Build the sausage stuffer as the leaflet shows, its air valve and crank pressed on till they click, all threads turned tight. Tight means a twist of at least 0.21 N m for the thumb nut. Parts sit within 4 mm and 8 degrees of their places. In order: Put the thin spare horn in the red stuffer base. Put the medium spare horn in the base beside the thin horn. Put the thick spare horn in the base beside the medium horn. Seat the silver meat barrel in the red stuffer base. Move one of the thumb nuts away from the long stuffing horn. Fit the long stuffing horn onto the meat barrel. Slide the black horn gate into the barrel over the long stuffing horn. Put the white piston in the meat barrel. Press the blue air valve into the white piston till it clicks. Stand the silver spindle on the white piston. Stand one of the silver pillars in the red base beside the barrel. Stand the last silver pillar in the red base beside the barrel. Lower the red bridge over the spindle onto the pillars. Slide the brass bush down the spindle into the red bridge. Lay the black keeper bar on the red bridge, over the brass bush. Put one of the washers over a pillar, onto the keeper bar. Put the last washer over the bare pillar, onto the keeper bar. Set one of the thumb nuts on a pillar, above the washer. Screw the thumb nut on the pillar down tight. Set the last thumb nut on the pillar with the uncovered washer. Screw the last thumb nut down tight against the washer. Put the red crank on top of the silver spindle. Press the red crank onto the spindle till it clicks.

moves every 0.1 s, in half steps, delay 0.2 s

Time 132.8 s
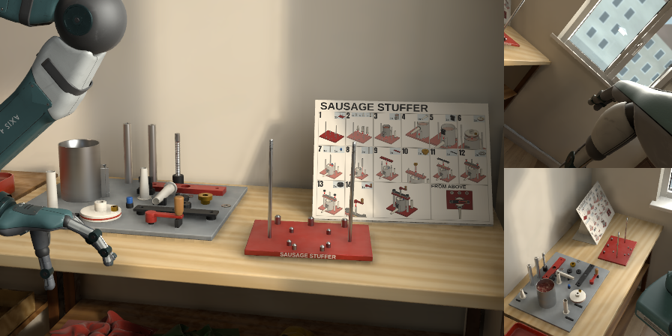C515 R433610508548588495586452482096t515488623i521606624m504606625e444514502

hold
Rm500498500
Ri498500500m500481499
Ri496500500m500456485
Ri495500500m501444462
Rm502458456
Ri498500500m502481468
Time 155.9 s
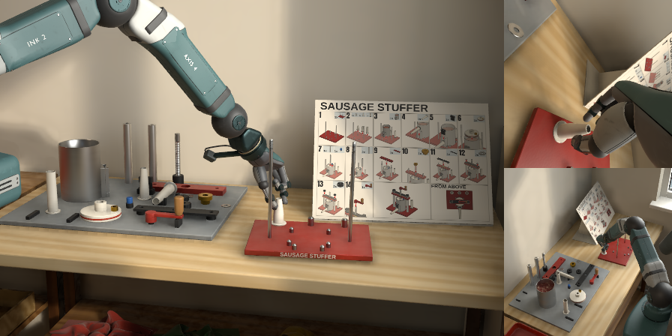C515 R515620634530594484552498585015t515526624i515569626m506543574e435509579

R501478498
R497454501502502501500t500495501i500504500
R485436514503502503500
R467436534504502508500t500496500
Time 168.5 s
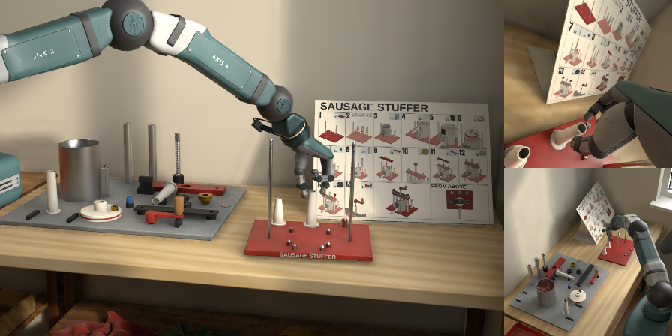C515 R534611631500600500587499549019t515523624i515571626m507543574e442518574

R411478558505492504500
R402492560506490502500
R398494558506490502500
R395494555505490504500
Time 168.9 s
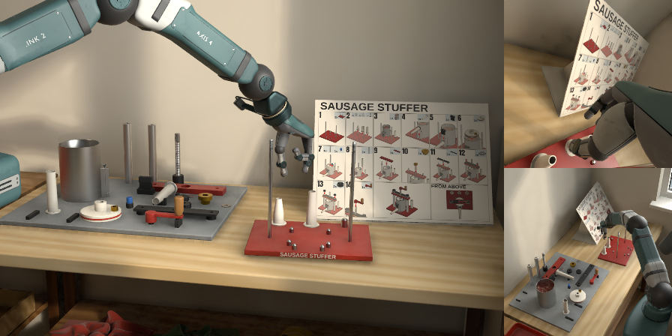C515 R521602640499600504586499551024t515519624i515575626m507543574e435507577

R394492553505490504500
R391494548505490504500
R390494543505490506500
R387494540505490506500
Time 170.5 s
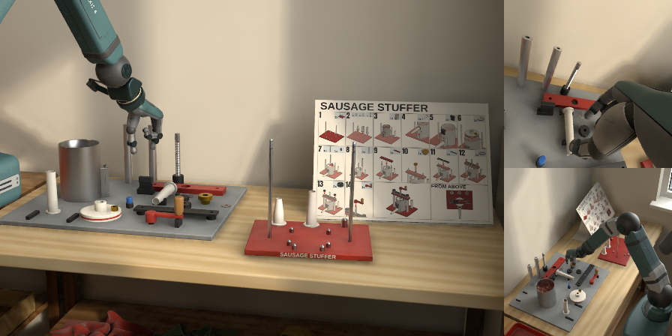C515 R435596664487598516568497573024t515519624i515575626m507543574e396479581

R383492478504488508500
R384492470504488508500
R387494467503488509500
R390502462501488509500
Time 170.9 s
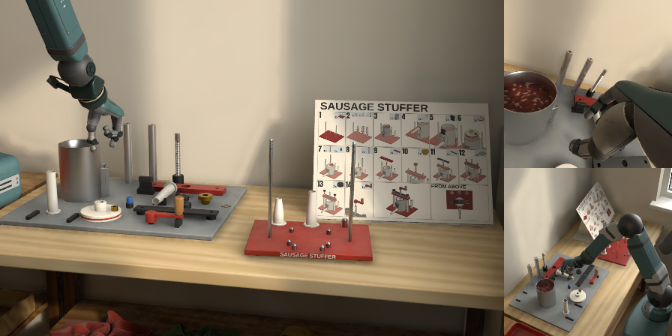C515 R408594661480596518561498579024t515519624i515575626m507543574e387474577

R401514461501490509500
R431534472502494507500
R464546487502500507500
R486536498
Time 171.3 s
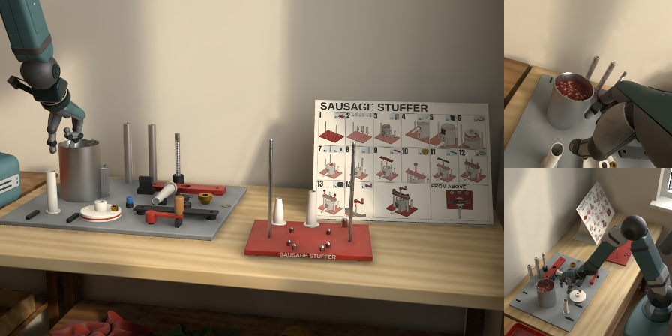C515 R387595653474595518555499584024t515519624i515575626m507543574e379471573

hold
hold
hold
R499524502
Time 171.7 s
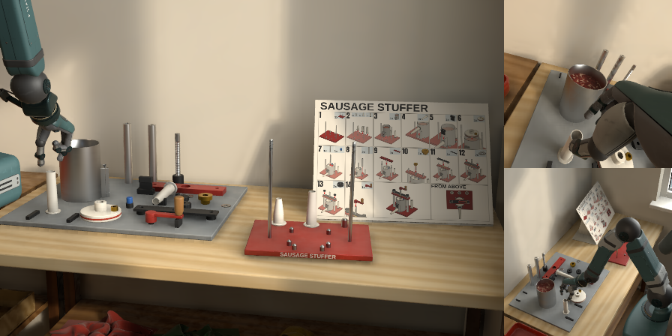C515 R382601652471594519555500584024t515519624i515575626m507543574e379473578

R499544504500498500500
R499550502
R500540500500500500500
R501524498
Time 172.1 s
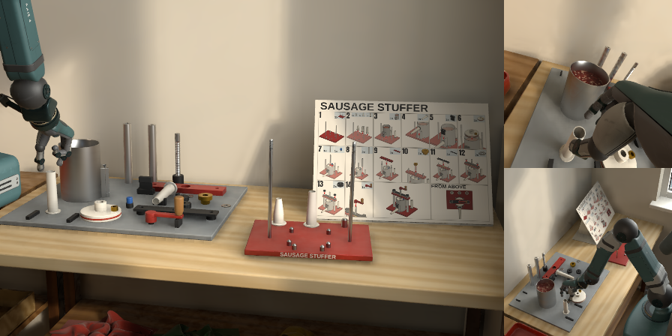C515 R382604652471594519555500584024t515519624i515575626m507543574e379476582

hold
hold
hold
Rt500506500i500494500
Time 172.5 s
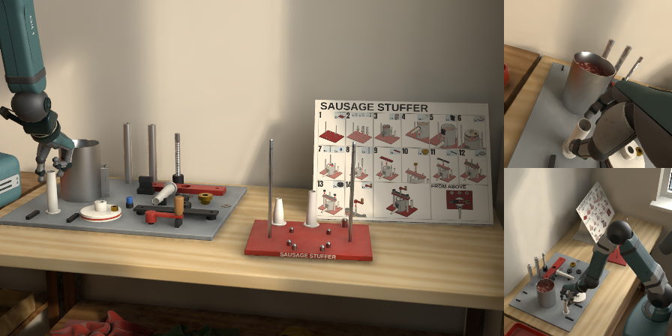C515 R382611652471594519555500584024t515519624i515575626m507543574e380480587

hold
Ri500494500
Rt500504500i500494500
Rt500504500i500494500
Ri500494500
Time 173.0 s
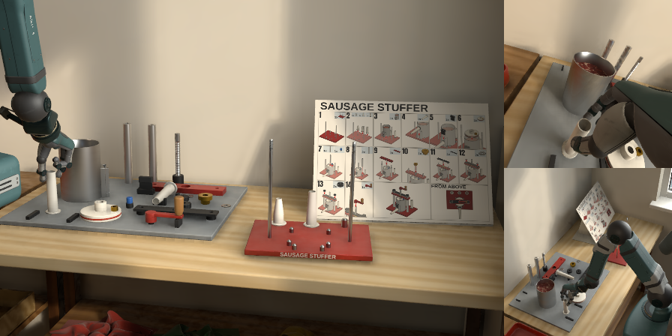C515 R382611652471594519555500584017t515524624i515569626m507543574e380480587

Rt500504500i500494500
Rt500504500i501494500
Rt500501500i500497499
Rt500506498i501492497m500500499
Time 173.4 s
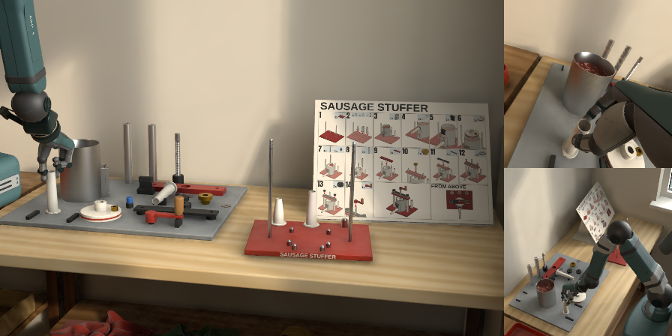C515 R382611652471594519555500584010t515528624i515563626m507543574e380480587

Rt501512496i502487495m500500497
Rt502516495i503485495
Rm500500497
Rt502516496m500500497
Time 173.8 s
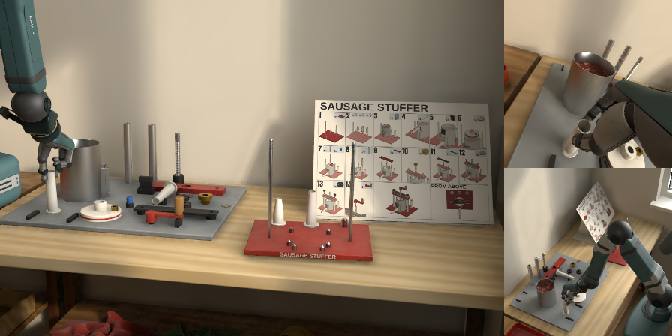C515 R382611652471594519555500584008t515528624i516560625m507543573e380480587

Ri502485495m500500497
Rt502515496m500500497
hold
R502486501m500500497
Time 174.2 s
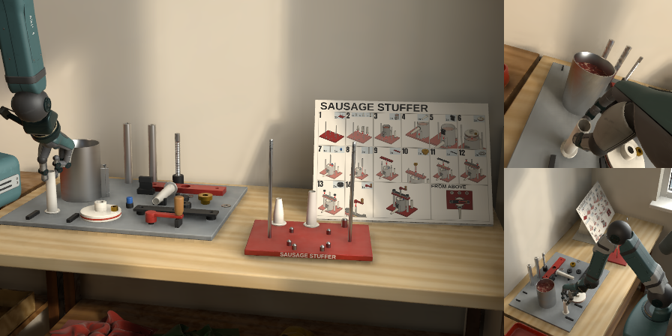C515 R382611652471594519555500584007t515530624i517561626m507543569e380480587

R502464501
R506436502m500500497
R513410506500502500500
R531404516500506500500
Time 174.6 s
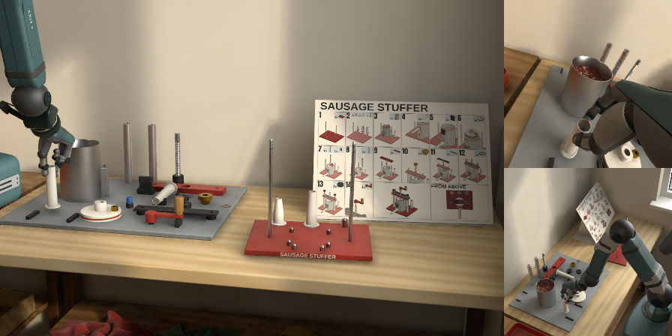C515 R382606652471594519555500584007t515530624i517561626m507544565e380478584

R554412529500512500500m500501499
R576436538500516500500
R593462544500518500500
R604482543500520500500
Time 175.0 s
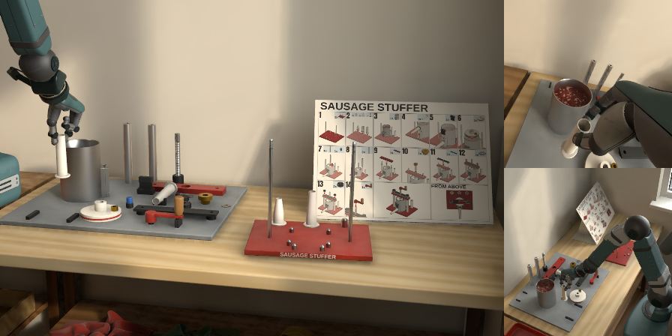C515 R388590655472594520558500581007t515530624i517561626m507544564e379469570

R612494539500520500500
R614500531500520500500
R616500523501520498500
R618500518501520498500
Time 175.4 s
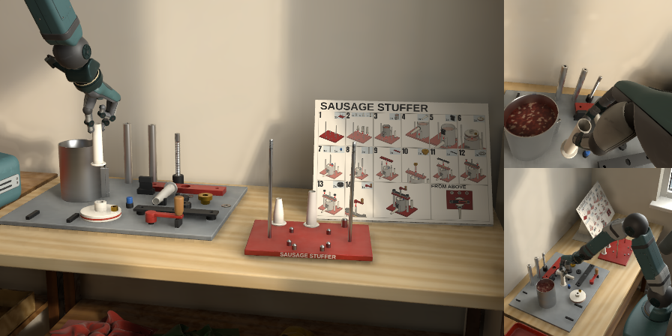C515 R411585665475594524570501571008t515530624i517561626m507544563e385471572

R619500514501520498500
R620502510500520500500t503515496m500501499
R620502506501520498500
R620500499501518498500
